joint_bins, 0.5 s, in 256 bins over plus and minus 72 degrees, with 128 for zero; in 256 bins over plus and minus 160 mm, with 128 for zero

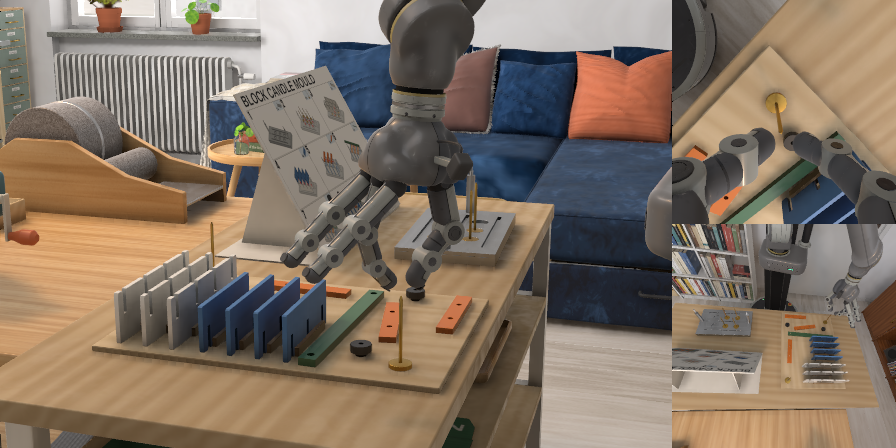R joints -15 23 38 116 -34 48 2, 396 364 907, 6 7 -100, 64 77 9, 13, tips 0 -19 176, 30 124 157, 0 17 178, -30 125 157. Torso joints 697. Camera -26 1428 1264, 41 -87 -26, -90 -43 -1

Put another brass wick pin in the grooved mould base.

128 129 128 128 128 127 129 23 128 128 128 128 128 128 128 128 128 128 128 128 128
